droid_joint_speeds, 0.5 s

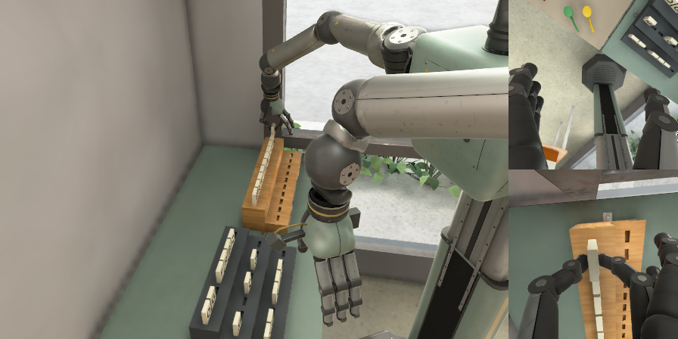R joints 67 90 -116 55 -48 17 -86, 201 -829 951, -9 -12 -99, -87 49 1, 6, tips 0 -12 144, 23 79 144, 0 11 146, -23 78 145. L joints 135 30 -127 116 -64 29 -101, 478 164 1250, 0 0 -100, 0 -100 0, 126, tips 0 76 145, 23 -74 147, 0 -74 147, -23 -74 147. Torso joints 923. Base. Camera 712 567 1796, -24 -78 -58, -95 31 -2

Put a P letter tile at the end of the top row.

[-0.03, -0.02, -0.02, -0.02, 0.04, 0.02, 0.03, 1.00, 0.000, 0.000, 0.000, 0.000, 0.000, 0.000, 0.000, 0.000, 0.000, 0.000, 0.000, 0.000, 0.00, 0.00, 0.00, 0.00, 0.00, 0.00, 0.00, 0.00, 0.000, 0.000, 0.000, 0.000, 0.000, 0.000, 0.000, 0.000, 0.000, 0.000, 0.000, 0.000, 0.000, 0.000, 0.000, 0.000]
